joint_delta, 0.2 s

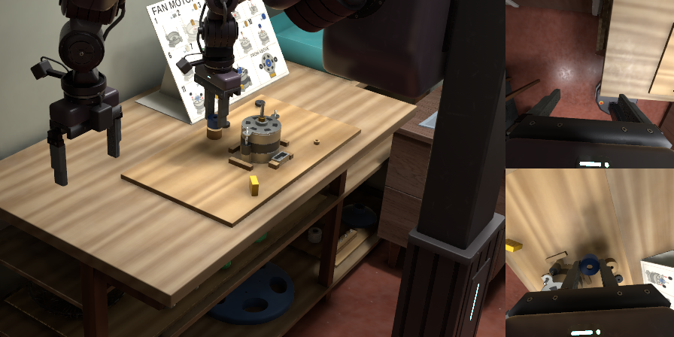R joints 73 25 -104 69 -65 -8 60, 525 -148 96, 1 0 -100, 96 -27 1, 35. L joints -38 127 8 116 -46 12 136, 401 369 251, 0 0 -100, 0 -100 0, 110. Torso joints 851. Base. Camera -479 1218 953, 47 -72 -50, -82 -57 6

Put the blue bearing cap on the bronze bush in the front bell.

R526587522641457479545490 L499500500499500500499500 B500500500
